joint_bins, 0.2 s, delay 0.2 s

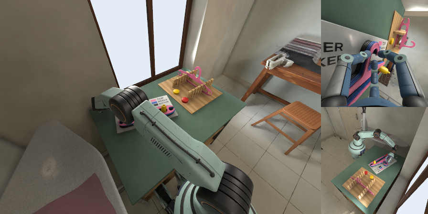R joints -15 56 62 121 -82 -24, 594 -45 62, 1 -85 -52, -43 -48 77, 20, tips 0 -18 147, 15 9 147, -15 9 147. Torso joints 182. Base. Camera 40 163 668, 52 -40 -75, -61 -80 0

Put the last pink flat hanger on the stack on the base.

127 125 128 126 125 128 36 128 128 128 128 128 128 128 128 128 128 128 128 128
